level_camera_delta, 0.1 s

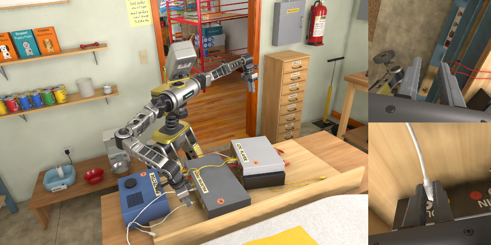R -64 821 799, 25 97 6, -25 0 97, 11. L 393 624 1565, 16 99 -5, 44 -12 -89, 24. Base. Camera 897, -5 47 88, 99 10 0

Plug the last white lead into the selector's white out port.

R520499502500497500489 L501500497500500500500 B500500482
